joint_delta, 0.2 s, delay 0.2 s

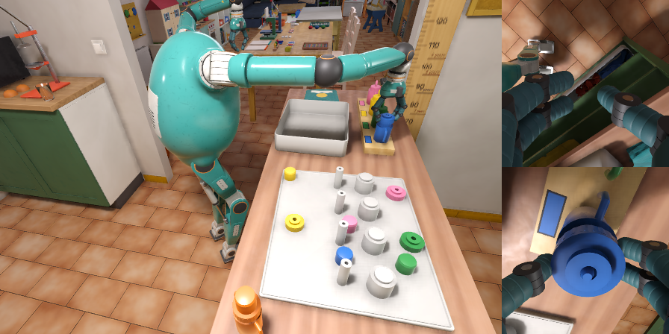R joints 82 66 -65 50 -90 89 -160, 575 -476 957, 2 -1 -100, 95 -30 2, 47, tips 0 -31 145, 12 32 146, -12 33 146. L joints 69 94 -32 123 -68 105 57, 333 329 1097, -1 0 -100, 100 8 -1, 19, tips 0 19 145, 12 -17 147, -12 -17 147. Torso joints 476. Base. Camera -287 -1105 1475, 32 73 -61, 89 -45 -6

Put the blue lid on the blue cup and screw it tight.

R491496499498499489499485t500538483i500469489m500468489 L501499500500500501501499t500500500i500500500m500501500 B500500500
